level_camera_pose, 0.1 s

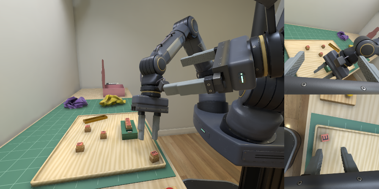R 19 213 394, -7 94 -33, -90 -20 -39, 37. L 80 17 298, -78 23 58, 45 -44 78, 110. Camera 285, 0 21 98, 100 0 0
R505553349493594467410480461037 L520504324422523558545456578110

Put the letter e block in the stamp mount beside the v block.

R509554343513594467411496454037
